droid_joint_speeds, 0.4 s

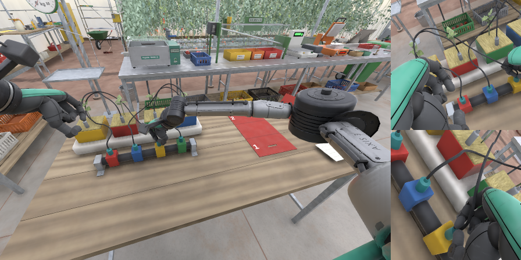R joints 91 32 -98 92 62 -48 43, 560 -10 936, 1 3 -100, 87 50 2, 0, tips 15 39 102, 20 53 104, 7 45 63, -10 43 56, -22 42 51. L joints 107 70 -89 122 79 -63 64, 479 163 1114, 1 -34 -94, -100 -1 -1, 18, tips 17 -24 107, 17 -69 108, 6 -44 74, -10 -40 66, -21 -39 59. Torso joints 286. Base. Head -16 35. Camera 116 -25 1352, 74 -23 -63, -28 -96 2

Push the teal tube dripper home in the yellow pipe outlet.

[0.05, 0.03, 0.04, 0.06, 0.04, -0.06, 0.00, 0.99, 0.000, 0.000, 0.000, 0.000, 0.003, 0.003, 0.000, 0.000, 0.000, 0.000, 0.000, 0.000, 0.000, 0.000, 0.000, 0.01, 0.01, 0.00, 0.02, 0.00, -0.01, 0.01, 0.81, 0.000, 0.000, 0.000, 0.000, 0.000, 0.000, 0.000, 0.000, 0.000, 0.000, 0.000, 0.000, 0.000, 0.000, 0.000, 0.000, 0.000, 0.000, 0.000, 0.00, 0.00]
